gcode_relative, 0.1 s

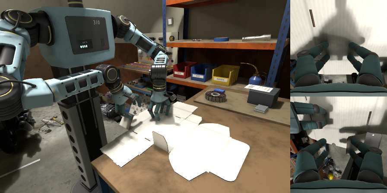R 294 22 924, 6 46 -88, -11 -88 -47, 58, tips 19 -37 131, 19 37 131, -19 37 131, -19 -37 131. L 378 134 867, 0 -1 -100, -13 -99 1, 47, tips 18 32 131, 19 -31 130, -19 -31 130, -19 31 130. Base. Camera 742 -449 1257, -56 73 -39, 80 59 -6

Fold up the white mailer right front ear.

T1 G91 G1 X1.2 Y5.4 Z-8.7 A0.0 B0.0 C0.0 S56.3
T2 G91 G1 X0.0 Y0.0 Z0.0 A0.0 B0.0 C0.0 S54.7
